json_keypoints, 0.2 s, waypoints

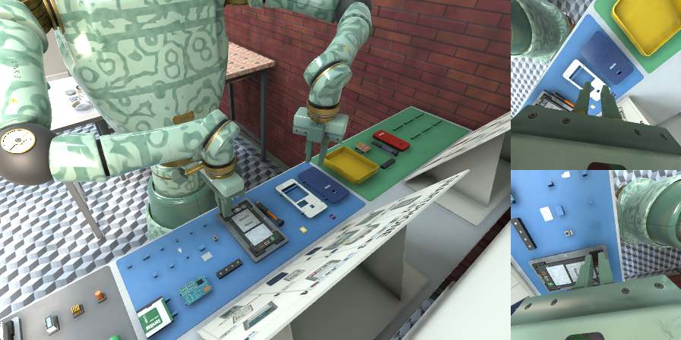R 380 -29 38, 0 -1 -100, -100 0 0, 11. L 434 204 112, 1 0 -100, 87 50 1, 20. Base. Camera 793 -236 542, -62 45 -64, 59 80 -1
{"right": {"points": [379.6, -27.9, 158.3, 395.1, -29.0, 38.3, 364.3, -29.1, 38.3]}, "left": {"points": [433.2, 204.2, 232.4, 451.3, 214.2, 112.5, 416.8, 194.3, 112.3]}, "base": [0.0, 0.0, 0.000]}

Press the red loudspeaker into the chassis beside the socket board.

{"right": {"points": [379.8, -21.8, 153.5, 395.3, -22.2, 33.6, 365.2, -22.3, 33.5]}, "left": {"points": [434.4, 203.5, 232.5, 451.2, 213.8, 112.4, 416.8, 193.8, 112.5]}, "base": [0.2, 0.0, 0.000]}
